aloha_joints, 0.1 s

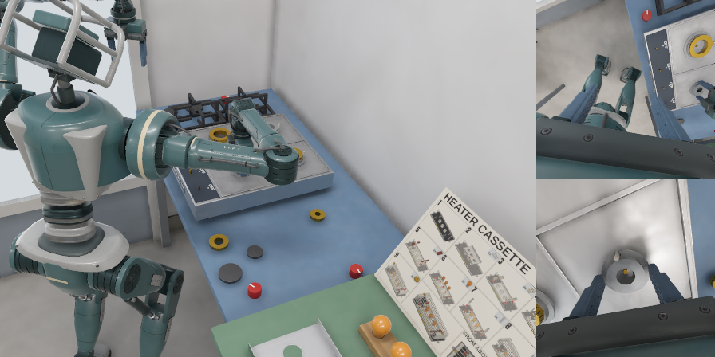R joints 68 89 -72 128 -92 87 98, 321 -364 113, -1 1 -100, -86 -51 0, 65. L joints 150 10 -111 87 -29 91 -107, 336 -5 411, -4 -1 -100, 13 -99 0, 80. Torso joints 342. Base. Camera -885 -709 1066, 77 16 -62, 25 -97 6
[2.618, 0.176, -1.934, 1.523, -0.513, 1.585, -1.864, 0.72, 1.190, 1.551, -1.248, 2.227, -1.599, 1.526, 1.707, 0.59, 0.342, 0.000, 0.000, 0.000]

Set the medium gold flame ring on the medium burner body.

[2.609, 0.130, -1.966, 1.607, -0.479, 1.457, -1.737, 0.67, 1.209, 1.546, -1.231, 2.228, -1.578, 1.557, 1.685, 0.59, 0.343, 0.000, 0.000, 0.000]
